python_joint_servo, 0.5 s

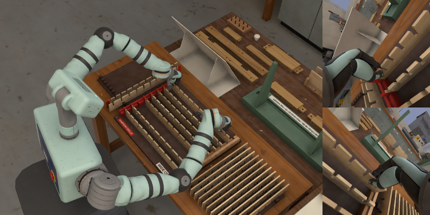R joints 69 20 -34 63 57 -87 55, 672 -75 72, -1 0 -100, 99 17 -1, 2, tips 13 31 104, 18 45 106, 3 46 105. L joints 109 55 -122 89 -127 56 -117, 612 268 69, -6 17 -98, -98 -18 3, 2, tips 12 -31 104, 18 -45 105, 3 -45 105. Torso joints 249. Base. Camera -51 -904 1585, 28 55 -78, 89 -46 0
right.servo_j([1.203, 0.353, -0.590, 1.100, 0.999, -1.525, 0.956])
right.gripper.move(0.002)
right.move_thumb(0.013, 0.031, 0.104)
right.move_index(0.018, 0.045, 0.106)
right.move_middle(0.003, 0.046, 0.105)
left.servo_j([1.904, 0.959, -2.128, 1.553, -2.210, 0.976, -2.036])
left.gripper.move(0.002)
left.move_thumb(0.012, -0.031, 0.104)
left.move_index(0.018, -0.045, 0.105)
left.move_middle(0.003, -0.045, 0.105)
torso.move(0.249)
base.move(0.000, 0.000, 0.000)

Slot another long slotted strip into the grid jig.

right.servo_j([1.171, 0.339, -0.609, 1.073, 0.955, -1.455, 0.933])
right.gripper.move(0.000)
right.move_thumb(0.013, 0.042, 0.100)
right.move_index(0.017, 0.036, 0.103)
right.move_middle(0.003, 0.043, 0.103)
left.servo_j([1.849, 0.930, -2.127, 1.528, -2.257, 0.950, -1.981])
left.gripper.move(0.000)
left.move_thumb(0.013, -0.039, 0.101)
left.move_index(0.017, -0.038, 0.103)
left.move_middle(0.003, -0.042, 0.103)
